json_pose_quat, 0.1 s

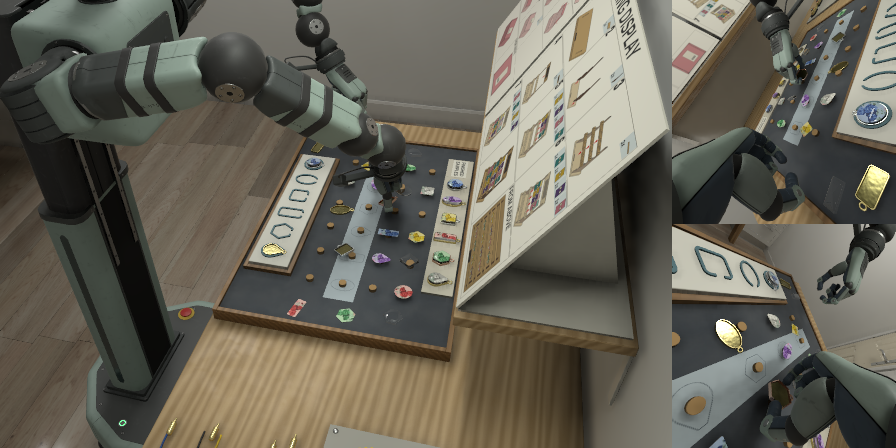R 538 40 42, 17 -5 -98, -24 97 -9, 15, tips 14 20 90, 14 58 92, 5 38 54, -9 35 49. L 409 248 82, 0 1 -100, -92 38 0, 7, tips 15 -25 91, 15 -54 92, 5 -36 63, -8 -34 55. Base. Camera 705 -895 805, -21 73 -65, 97 26 -3
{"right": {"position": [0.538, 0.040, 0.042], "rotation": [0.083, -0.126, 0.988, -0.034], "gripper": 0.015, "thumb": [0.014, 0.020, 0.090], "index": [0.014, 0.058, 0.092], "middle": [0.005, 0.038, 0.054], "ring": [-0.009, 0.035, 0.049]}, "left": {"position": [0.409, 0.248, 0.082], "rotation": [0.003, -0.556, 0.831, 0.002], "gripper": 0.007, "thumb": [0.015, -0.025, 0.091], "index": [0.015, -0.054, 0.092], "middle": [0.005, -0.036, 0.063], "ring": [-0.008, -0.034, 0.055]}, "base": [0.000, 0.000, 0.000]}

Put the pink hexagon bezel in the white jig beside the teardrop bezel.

{"right": {"position": [0.512, 0.022, 0.054], "rotation": [0.056, -0.066, 0.996, -0.024], "gripper": 0.001, "thumb": [0.014, 0.022, 0.089], "index": [0.015, 0.054, 0.090], "middle": [0.005, 0.037, 0.054], "ring": [-0.009, 0.034, 0.049]}, "left": {"position": [0.409, 0.248, 0.083], "gripper": 0.008, "thumb": [0.014, -0.025, 0.091], "index": [0.014, -0.054, 0.092]}}
